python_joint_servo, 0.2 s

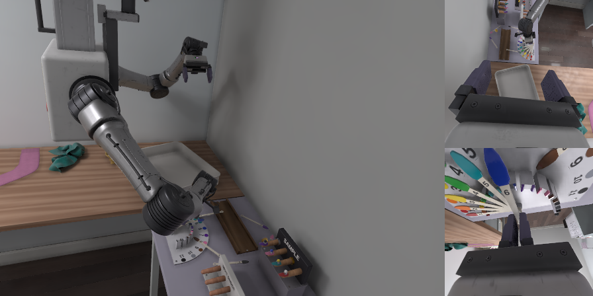R joints 44 57 -78 112 78 -89 53, 317 -290 869, -44 0 -90, 0 -100 0, 7. L joints 63 30 -30 114 -78 89 -19, 453 83 1306, -4 -80 -60, -100 8 -4, 94. Torso joints 435. Base. Camera 49 -1103 1614, 39 81 -45, 92 -36 14
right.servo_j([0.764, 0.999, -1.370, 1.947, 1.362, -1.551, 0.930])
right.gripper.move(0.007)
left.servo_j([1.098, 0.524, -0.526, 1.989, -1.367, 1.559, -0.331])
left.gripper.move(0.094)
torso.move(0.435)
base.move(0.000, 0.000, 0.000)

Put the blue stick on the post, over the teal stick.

right.servo_j([0.758, 0.995, -1.373, 1.936, 1.355, -1.544, 0.924])
right.gripper.move(0.000)
